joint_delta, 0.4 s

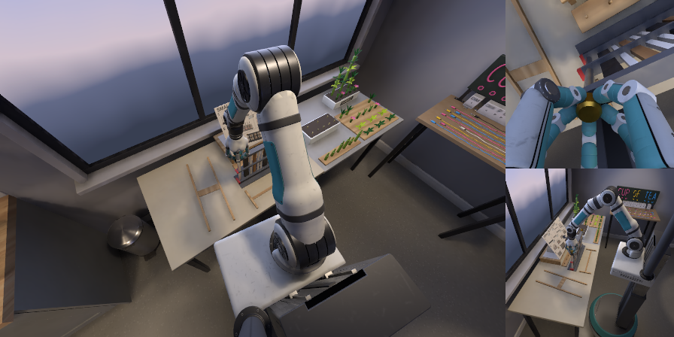R joints 1 36 109 0 36 161, 566 -10 255, 0 0 -100, -95 -31 0, 24, tips 0 -20 145, 19 -6 145, 11 16 146, -13 16 146, -20 -7 146. Torso joints 861. Base. Camera 8 159 1015, 50 -22 -83, -41 -91 0

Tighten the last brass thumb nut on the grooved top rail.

R499501498499503580504t500497500i502499500m501501500r499502500l498499500 B500500500
